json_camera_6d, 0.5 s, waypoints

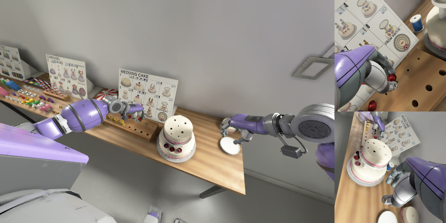R 246 101 434, -1 67 75, -64 -58 51, 30, tips 15 24 125, 23 69 125, 6 70 125, -10 40 66. L -172 45 703, 0 67 75, -66 56 -50, 19, tips 15 -30 125, 23 -63 125, 6 -63 125, -10 -41 62. Base. Head 20 48. Camera 635, 0 -67 -74
{"right": {"position": [0.246, 0.101, 0.434], "rotation": [-0.771, 0.472, -0.428, -0.637, -0.577, 0.511], "gripper": 0.030, "thumb": [0.015, 0.024, 0.125], "index": [0.023, 0.069, 0.125], "middle": [0.006, 0.070, 0.125], "ring": [-0.010, 0.040, 0.066]}, "left": {"position": [-0.172, 0.045, 0.703], "rotation": [0.750, 0.491, -0.443, -0.661, 0.560, -0.499], "gripper": 0.019, "thumb": [0.015, -0.030, 0.125], "index": [0.023, -0.063, 0.125], "middle": [0.006, -0.063, 0.125], "ring": [-0.010, -0.041, 0.062]}, "base": [0.000, 0.000, 0.000], "head": [0.351, 0.839]}

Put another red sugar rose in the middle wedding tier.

{"right": {"position": [0.247, 0.101, 0.433], "rotation": [-0.771, 0.472, -0.428, -0.637, -0.577, 0.511], "gripper": 0.030, "thumb": [0.015, 0.024, 0.125], "index": [0.023, 0.069, 0.125], "middle": [0.006, 0.070, 0.125], "ring": [-0.010, 0.040, 0.066]}, "left": {"position": [-0.143, -0.004, 0.611], "rotation": [0.750, 0.491, -0.443, -0.662, 0.560, -0.499], "gripper": 0.003, "thumb": [0.015, -0.041, 0.121], "index": [0.023, -0.058, 0.124], "middle": [0.006, -0.057, 0.124], "ring": [-0.010, -0.041, 0.058]}, "base": [0.000, 0.000, 0.000], "head": [0.350, 0.839]}
